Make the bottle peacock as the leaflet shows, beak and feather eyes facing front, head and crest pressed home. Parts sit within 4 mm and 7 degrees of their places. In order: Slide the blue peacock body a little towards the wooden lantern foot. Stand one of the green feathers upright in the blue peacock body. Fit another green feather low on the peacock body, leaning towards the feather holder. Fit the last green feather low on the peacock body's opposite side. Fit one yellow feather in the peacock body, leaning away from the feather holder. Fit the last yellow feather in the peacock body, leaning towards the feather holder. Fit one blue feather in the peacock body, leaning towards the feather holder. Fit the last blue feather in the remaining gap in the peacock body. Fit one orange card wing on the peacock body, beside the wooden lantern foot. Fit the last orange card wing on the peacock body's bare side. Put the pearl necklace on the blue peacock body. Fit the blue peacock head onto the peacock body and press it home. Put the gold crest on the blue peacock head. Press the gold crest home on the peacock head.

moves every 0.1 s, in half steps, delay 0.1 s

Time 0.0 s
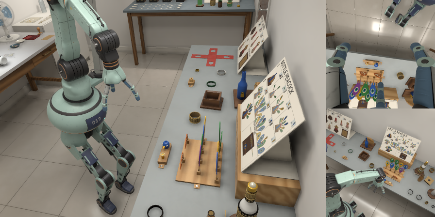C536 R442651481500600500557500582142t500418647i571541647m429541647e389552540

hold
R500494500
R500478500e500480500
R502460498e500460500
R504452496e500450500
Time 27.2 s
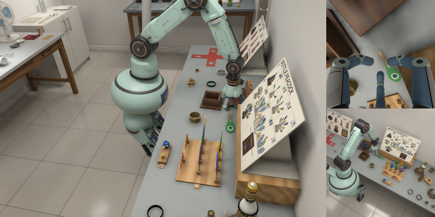C536 R574708526499600500530500405034t500475633i521512632m478512632e533571547

hold
hold
hold
R500520498
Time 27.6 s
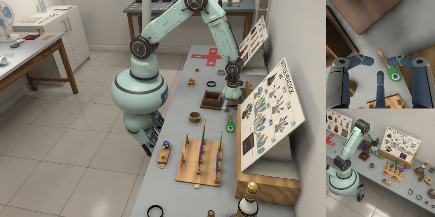C536 R573709525500600500530500405034t500475633i521512632m478512632e533571546

R500538496
R500546494502502500500
R500542494
R500532496
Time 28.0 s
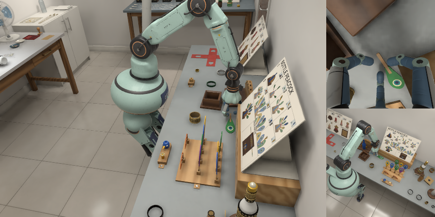C536 R573717524499600501529501404034t500475633i521512632m478512632e536576544

R500520498
R500512500
R498508500
R498508500
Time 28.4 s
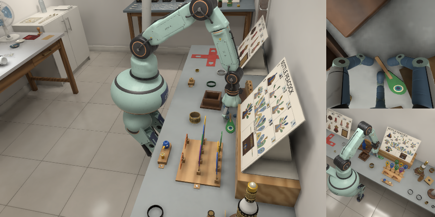C536 R573720524500600501529501404034t500475632i521512632m478512632e539580543

Ri501500501
Rm500501501
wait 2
R500506500t500501500
R500504500t500505500i497498501m504499501
Rm504498501
Ri496498501
Rt500503500i496498500m504498500
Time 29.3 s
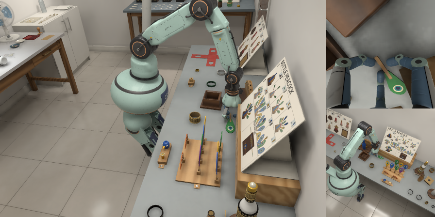C536 R573720524500600500529500404027t500479632i519511632m481511632e539580543

Rt500503500i496498500m504498500
Ri496498500
Rt500503501i496498501m503498501
Rt500503501m503498501
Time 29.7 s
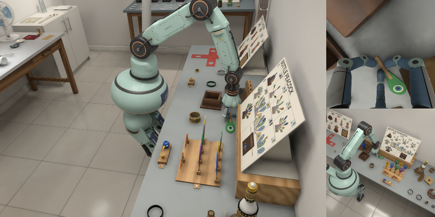C536 R573720524500600500529501404019t500482632i515509632m485509632e539580543

Rt500504501i496498501m504498501
Rt500504500i496498500m504498500
Rt500504500i496497500m504498500
Rt500504500i501500500m499500500
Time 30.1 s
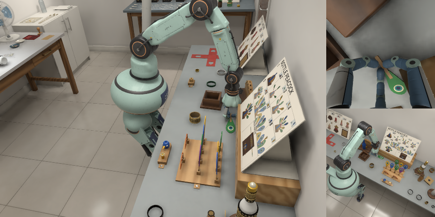C536 R573720524500600500529501404011t500486633i512507633m488507633e539580543

Rt500500499i499500500m501500500
Rt500501498i497498498m503499498
R498504500t500502498i494496497m505498497
R498496500i495497497
R498488500m504499498
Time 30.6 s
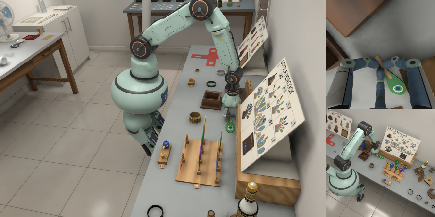C536 R573720524500600501529501404009t500487632i512507632m490505632e538580543

R498482500
R500482500m502501500
R500482500i495496497
R500482500
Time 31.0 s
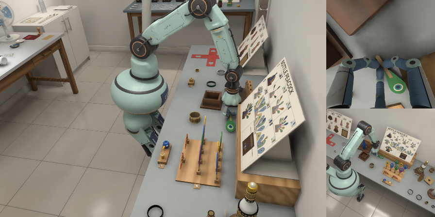C536 R573717524500600501529501404008t500488631i512507633m491504631e537577543

R500480500
R500482500i495497496m503500498
R500490500
hold
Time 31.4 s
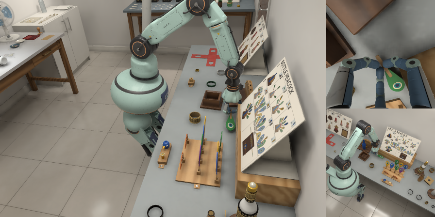C536 R573713524500600501529501404008t500488631i512507633m491504631e535575544

hold
R490492502
R476484503
R458474501500502500500
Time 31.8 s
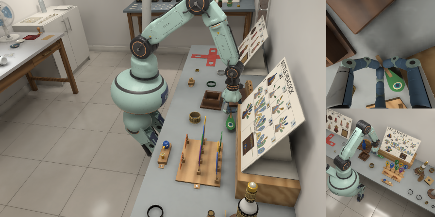C536 R572712524499600501529501404008t500488631i512507633m491504631e534574544

R442466498500506500500
R426460492500514500500
R414458483500524500500
R411462473500532502500
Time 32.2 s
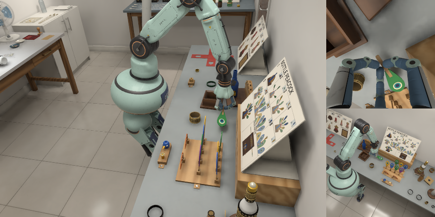C536 R560705523500600500524500403008t500488631i512507633m491504631e526565545

R409466463500536502500
R413472453500536502500
R416478445500536502500
R416482437500536502500
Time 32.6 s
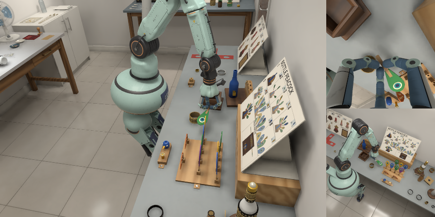C536 R541698516500600501499501400008t500488631i512507633m491504631e514556543

R418486433500536502500
R422490428498536502500
R426492424498536502500
R432496420500536502500
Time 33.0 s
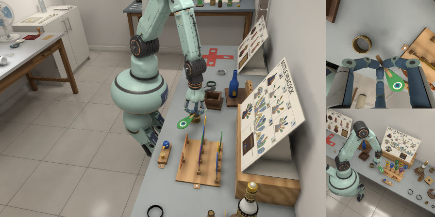C536 R523694502500600501472501404008t500488631i512507633m491504631e504554537

R435500414500536502500
R441504412498534502500
R443504410498534502500
R449508408498534502500
